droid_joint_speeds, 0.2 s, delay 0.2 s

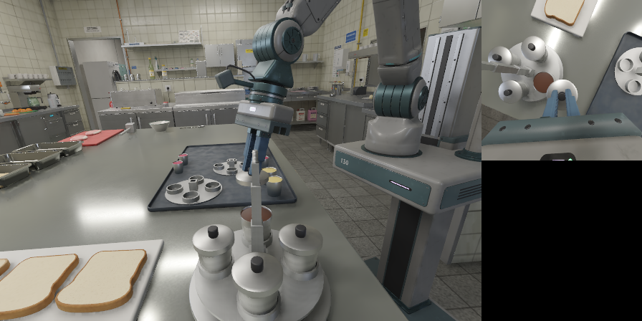R joints -20 24 -8 108 5 32 -2, 581 132 1009, 27 6 -96, 21 -98 0, 14. Torso joints 546. Camera 728 522 1170, -29 -90 -33, -95 32 -5

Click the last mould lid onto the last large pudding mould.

[-0.15, 0.13, -0.09, -0.11, 0.06, 0.01, -0.03, 1.00, -0.001]
